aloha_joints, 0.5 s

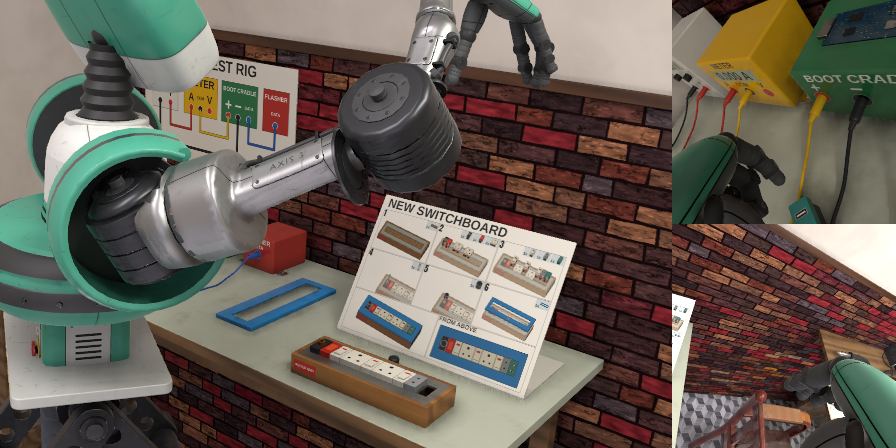R joints 122 37 -70 86 -97 105 -133, 475 -147 606, 0 0 -100, 100 0 0, 96, tips 15 -12 123, 21 106 124, 4 106 125, -13 107 122, -28 104 102. L joints 62 84 -109 41 92 -30 58, 244 853 62, 0 -1 -100, -12 -99 1, 44, tips 15 -6 125, 15 -88 126, 6 -43 74, -10 -40 66, -21 -39 60. Torso joints 354. Base. Camera -129 -1068 744, 38 87 -31, 92 -38 6
[1.077, 1.463, -1.900, 0.724, 1.606, -0.521, 1.005, 0.46, 0.015, -0.006, 0.125, 0.015, -0.088, 0.126, 0.006, -0.043, 0.074, -0.010, -0.040, 0.066, -0.021, -0.039, 0.060, 2.127, 0.645, -1.217, 1.498, -1.692, 1.840, -2.321, 1.00, 0.015, -0.012, 0.123, 0.021, 0.106, 0.124, 0.004, 0.106, 0.125, -0.013, 0.107, 0.122, -0.028, 0.104, 0.102, 0.354, 0.000, 0.000, 0.000]

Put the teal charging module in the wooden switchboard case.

[1.001, 1.406, -1.905, 0.646, 1.722, -0.468, 0.947, 0.42, 0.015, -0.009, 0.125, 0.015, -0.086, 0.126, 0.006, -0.043, 0.074, -0.010, -0.040, 0.066, -0.021, -0.039, 0.060, 2.127, 0.644, -1.217, 1.497, -1.693, 1.840, -2.321, 1.00, 0.015, -0.012, 0.123, 0.021, 0.106, 0.124, 0.004, 0.106, 0.125, -0.013, 0.107, 0.122, -0.028, 0.104, 0.102, 0.354, 0.000, 0.000, 0.000]
